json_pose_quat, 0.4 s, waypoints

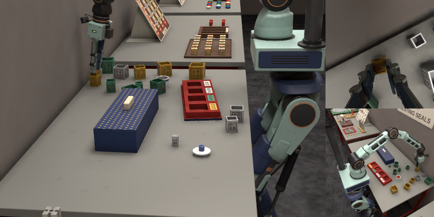R 697 -103 78, 20 -3 -98, -23 -97 -1, 25. Base. Camera 212 1762 614, 11 -93 -35, -99 -11 -3
{"arm": {"position": [0.697, -0.103, 0.078], "rotation": [0.006, 0.988, -0.114, 0.101], "gripper": 0.025}, "base": [0.000, 0.000, 0.000]}

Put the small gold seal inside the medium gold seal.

{"arm": {"position": [0.697, -0.103, 0.068], "rotation": [0.006, 0.988, -0.118, 0.101], "gripper": 0.000}}
